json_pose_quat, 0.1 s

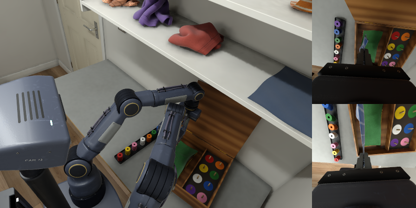R 454 116 1032, 0 -1 -100, 43 -90 1, 2. L 605 189 1031, 0 -1 -100, 45 -89 1, 2. Base. Camera 77 -299 1835, 40 59 -70, 88 -47 10
{"right": {"position": [0.454, 0.116, 1.032], "rotation": [0.003, 0.975, 0.222, 0.000], "gripper": 0.002}, "left": {"position": [0.605, 0.189, 1.031], "rotation": [0.004, 0.973, 0.230, -0.002], "gripper": 0.002}, "base": [0.000, 0.000, 0.000]}

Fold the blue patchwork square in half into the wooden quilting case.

{"right": {"position": [0.451, 0.122, 1.020], "gripper": 0.003}, "left": {"position": [0.604, 0.194, 1.019], "gripper": 0.003}}
